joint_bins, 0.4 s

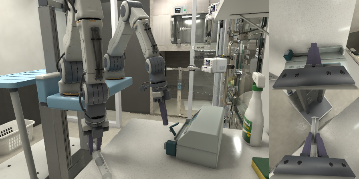R joints 42 36 142 4 23 1, 424 -304 22, -24 25 -94, 72 69 0, 15. L joints -41 37 111 -16 23 46, 637 -88 65, 19 -3 -98, 16 99 1, 0. Torso joints 803. Camera 763 -817 375, -33 92 -22, 94 33 -2

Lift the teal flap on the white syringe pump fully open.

128 128 128 128 128 128 39 146 152 59 160 185 80 4 128
